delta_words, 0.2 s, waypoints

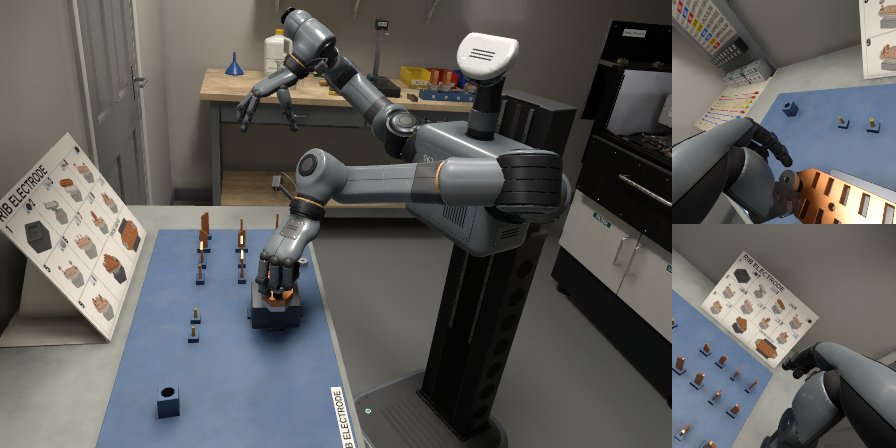R -129 344 1159, 0 100 0, -97 0 -23, 96, tips 17 -13 122, 29 106 123, 6 107 125, -18 107 121. L -59 524 763, 0 100 1, 44 -1 90, 17, tips 17 -23 124, 26 -69 125, 6 -43 75, -13 -41 66. Base. Camera 650, 4 45 89, 100 -9 0

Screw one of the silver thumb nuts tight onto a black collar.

R right 0 tipaway 0 L right 1 up 1 away 2 ccw 29 open 1t500500500i500500500m500500499r500500500 B500500499
